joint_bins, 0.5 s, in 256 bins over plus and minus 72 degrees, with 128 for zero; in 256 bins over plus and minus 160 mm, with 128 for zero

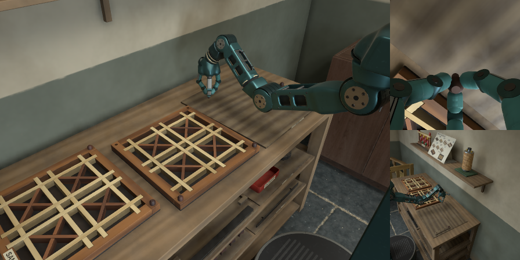R joints 7 56 70 14 -89 162, 678 -45 88, 0 -1 -100, -96 -26 1, 12, tips 0 -14 151, 13 8 152, -12 7 151. Torso joints 516. Base. Camera -98 803 745, 57 -56 -60, -70 -71 0

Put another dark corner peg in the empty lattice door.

115 138 98 123 148 130 1 128 128 128 128 128 128 128 128 128 128 128 128 128
